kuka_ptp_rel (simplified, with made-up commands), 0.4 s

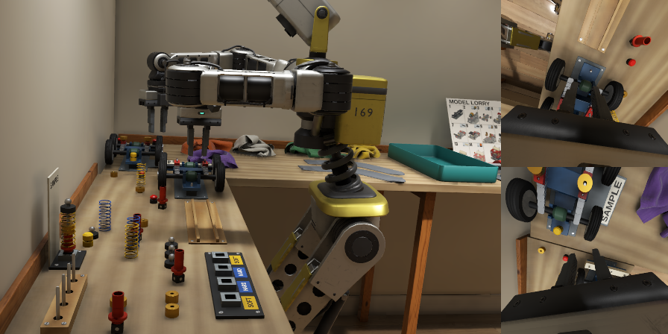R joints 107 61 -109 91 -82 86 -97, 466 -354 141, 0 0 -100, -82 -58 0, 30. L joints 88 2 -87 100 -91 93 22, 328 -78 126, 0 0 -100, 97 25 0, 26. Torso joints 372. Base. Camera 291 1311 384, -8 -98 -21, -100 6 7

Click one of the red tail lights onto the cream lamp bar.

R: PTP_REL {A1 -5.91, A2 -12.13, A3 -2.57, A4 -2.97, A5 -0.47, A6 -8.68, A7 16.87}
R: GRIP(29.1)
L: PTP_REL {A1 0.05, A2 20.58, A3 1.70, A4 13.04, A5 1.09, A6 0.81, A7 6.32}
